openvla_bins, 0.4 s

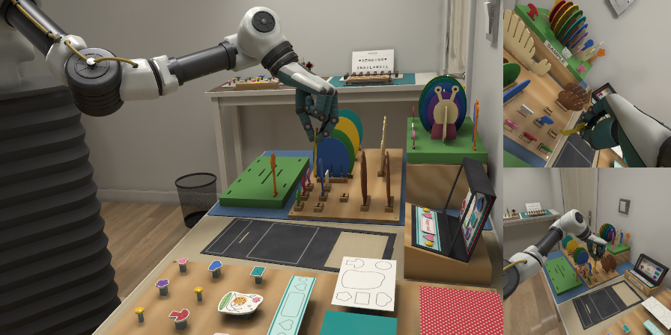R 122 -62 884, 2 99 13, 96 1 -29, 0, tips 15 40 124, 25 52 125, 5 52 125, -10 41 57, -22 41 51. Base. Camera 383, -9 -95 -31

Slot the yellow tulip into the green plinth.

124 99 187 123 130 125 0 128 128 128 128 128 128 128 128 128 128 129 127 128 128 128 128 128 128
